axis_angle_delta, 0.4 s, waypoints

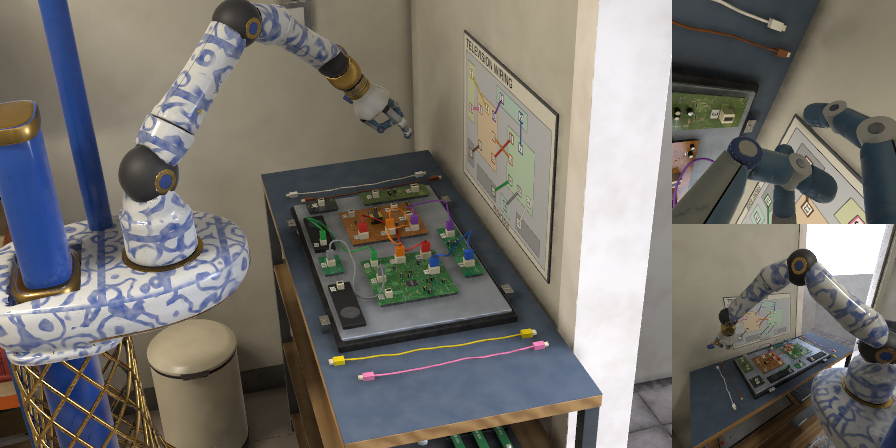R 640 328 157, 60 3 -80, 80 -12 59, 38, tips 0 28 103, 23 13 146, -23 13 147. Base. Camera 105 -1632 1053, 16 86 -49, 97 -22 -6

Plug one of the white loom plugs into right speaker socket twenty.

position: 5.1 6.3 -11.6; rotation: -0.51 -0.51 0.70 10.7; gripper: 3.9; thumb: 0.0 0.0 0.0; index: 0.1 -0.1 0.0; middle: 0.0 0.0 0.0
base: 0.0 0.0 0.0
